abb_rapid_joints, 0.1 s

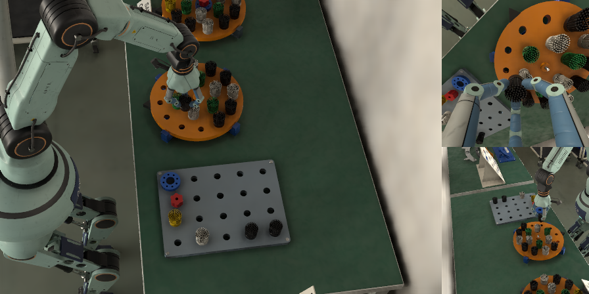R joints -20 14 114 -5 43 0, 391 146 148, 1 0 -100, 92 40 1, 27, tips 0 -20 146, 18 11 146, -20 13 146. Torso joints 247. Base. Camera 310 -954 1649, 9 52 -85, 99 -13 3
MoveAbsJ [-20.1,13.8,113.7,-4.9,43.4,-0.3], vmax, fine, tool0;
g_MoveTo 27.2;
Set_thumb [0.0,-20.1,146.0];
Set_index [18.1,10.9,145.5];
Set_middle [-20.0,12.5,145.8];
Set_torso [246.9];
Set_base [0.0,0.0,0.0];

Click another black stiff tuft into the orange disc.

MoveAbsJ [-27.0,14.2,113.6,-5.5,43.7,9.9], vmax, fine, tool0;
g_MoveTo 12.5;
Set_thumb [0.0,9.6,128.2];
Set_index [-14.7,-9.0,119.8];
Set_middle [14.9,-9.4,119.9];
